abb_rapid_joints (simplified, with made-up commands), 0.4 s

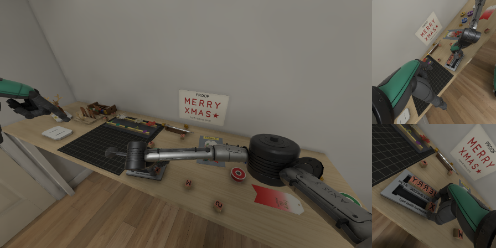R joints 83 7 -92 92 40 -96 101, 489 78 34, 1 -2 -100, 96 -29 1, 18, tips 16 24 124, 16 70 126, 6 45 69, -10 41 61, -22 40 55. L joints 75 84 -36 108 110 -86 -16, 426 332 301, 0 0 -100, -71 70 0, 71, tips 15 12 123, 15 -105 124, 6 -43 75, -10 -40 66, -21 -39 59. Torso joints 250. Base. Head -5 26. Camera 145 -8 474, 84 -8 -54, -9 -100 1
T_ROB_R: MoveAbsJ [83.4,7.0,-91.6,92.2,39.9,-96.0,101.1], v10, fine, tool0;
T_ROB_R: g_MoveTo 18.2;
T_ROB_R: Set_thumb [15.7,24.2,124.5];
T_ROB_R: Set_index [15.5,70.2,125.6];
T_ROB_R: Set_middle [6.4,44.7,69.1];
T_ROB_R: Set_ring [-9.9,41.3,61.0];
T_ROB_R: Set_little [-21.7,40.1,55.4];
T_ROB_L: MoveAbsJ [74.5,83.9,-35.9,108.2,109.9,-85.6,-16.3], v10, fine, tool0;
T_ROB_L: g_MoveTo 71.5;
T_ROB_L: Set_thumb [15.1,12.2,123.0];
T_ROB_L: Set_index [15.1,-105.1,123.8];
T_ROB_L: Set_middle [6.0,-43.3,74.8];
T_ROB_L: Set_ring [-9.9,-39.7,66.4];
T_ROB_L: Set_little [-20.9,-39.3,59.3];
Set_torso [250.4];
Set_base [0.0,0.0,0.0];
Set_head [-5.2,25.9];

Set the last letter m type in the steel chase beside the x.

T_ROB_R: MoveAbsJ [85.4,13.2,-89.1,99.9,41.7,-97.0,97.5], v100, fine, tool0;
T_ROB_R: g_MoveTo 18.3;
T_ROB_R: Set_thumb [15.0,23.8,124.5];
T_ROB_R: Set_index [15.5,69.3,125.6];
T_ROB_R: Set_middle [6.2,43.8,73.8];
T_ROB_R: Set_ring [-9.9,41.3,64.9];
T_ROB_R: Set_little [-21.8,40.3,57.7];
T_ROB_L: MoveAbsJ [70.3,81.5,-38.0,111.9,111.5,-81.4,-23.1], v150, fine, tool0;
T_ROB_L: g_MoveTo 44.5;
T_ROB_L: Set_thumb [15.3,-5.5,124.6];
T_ROB_L: Set_index [15.1,-82.4,125.6];
T_ROB_L: Set_middle [6.1,-43.3,74.7];
T_ROB_L: Set_ring [-9.8,-39.8,66.1];
T_ROB_L: Set_little [-20.6,-39.3,59.3];
Set_base [-0.1,0.2,0.0];
